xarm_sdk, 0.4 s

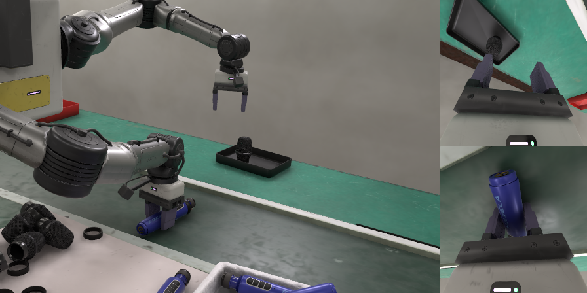R 351 180 5, 0 -2 -100, -99 12 0, 36. L 297 597 192, 0 0 -100, -88 -47 0, 72. Camera 985 -750 581, -44 84 -32, 87 48 7
right.set_servo_cartesian([351.0, 180.5, 5.4, 179.9, -1.4, -97.1])
right.set_gripper_position(328)
left.set_servo_cartesian([297.4, 597.4, 191.7, 179.9, 0.0, -61.9])
left.set_gripper_position(647)

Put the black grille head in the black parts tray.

right.set_servo_cartesian([350.7, 181.2, 2.3, 179.9, -1.2, -97.1])
right.set_gripper_position(545)
left.set_servo_cartesian([297.4, 597.3, 191.5, 179.9, -0.2, -61.9])
